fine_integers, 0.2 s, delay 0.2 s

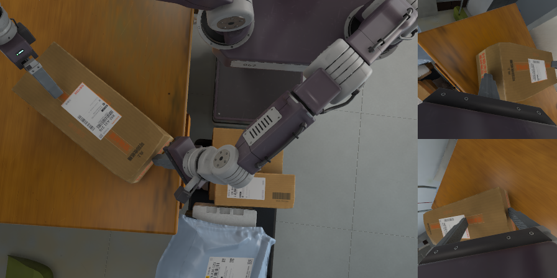R 249 -617 920, 38 16 -91, -55 -75 -36, 110. L 422 -330 876, -2 -64 -77, -74 -50 44, 0. Camera 434 -213 1704, -9 0 -100, -7 100 1
24908,-61671,92041,-26621,9332,-4481,11000,42188,-33008,87625,22594,-10147,3367,0

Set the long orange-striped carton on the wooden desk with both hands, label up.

23811,-62868,92646,-26296,9374,-4477,11000,42878,-31477,88161,22564,-10226,3246,6
